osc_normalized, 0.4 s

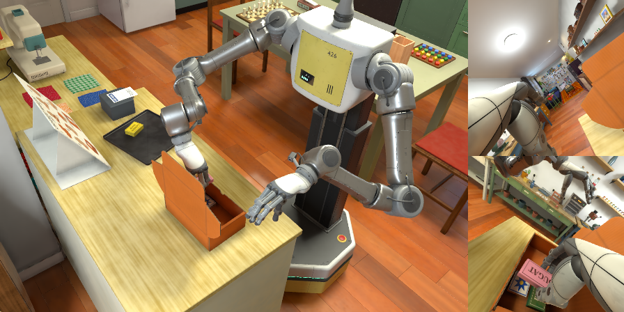R 648 -46 121, -1 0 -100, 14 99 0, 32, tips 14 25 134, 26 73 136, 6 73 135, -11 47 60. L 667 262 242, 61 0 -79, -79 2 -61, 104, tips 9 10 133, 24 -110 136, 7 -112 135, -11 -113 131. Camera 1231 710 1096, -52 -53 -67, -74 68 4

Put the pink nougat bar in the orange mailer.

[0.018, 0.464, -0.118, 0.001, -0.004, 0.185, 0.68, 0.000, 0.000, 0.000, 0.000, 0.000, 0.000, 0.000, 0.000, 0.000, 0.000, 0.000, 0.000, -0.002, 0.008, -0.001, 0.000, 0.000, 0.001, -1.00, 0.000, 0.000, 0.000, 0.000, 0.000, 0.000, 0.000, 0.000, 0.000, 0.000, 0.000, 0.000]
